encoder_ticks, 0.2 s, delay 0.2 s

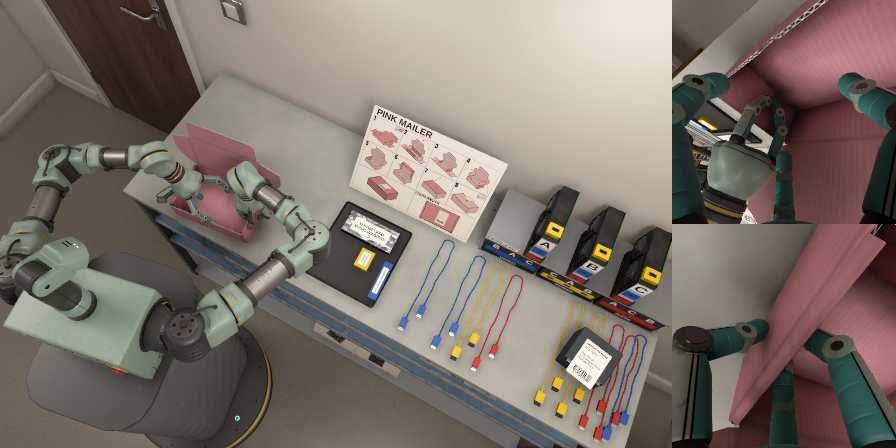R joints 80 34 -91 101 -129 99 133, 495 -144 39, 0 5 -100, 11 99 5, 6, tips 0 -23 143, 6 2 146, -4 2 147. L joints 75 24 -76 108 -124 89 129, 464 -33 120, 4 -46 -89, 27 86 -43, 102, tips 0 59 147, 51 -30 147, -51 -29 146. Torso joints 397. Base. Camera -84 -607 1492, 39 13 -91, 30 -95 0
2956,2439,1018,3195,578,3177,3557,6,0,-23,143,6,2,146,-4,2,147,2905,2325,1188,3272,633,3056,3520,102,0,59,147,51,-30,147,-51,-29,146,397,0,0,2048

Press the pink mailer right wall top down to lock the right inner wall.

2956,2439,1018,3193,579,3177,3555,29,0,-4,134,-26,-15,116,28,-17,115,2531,2329,1429,3339,889,2628,3193,101,0,59,147,51,-30,147,-51,-29,146,397,0,0,2048
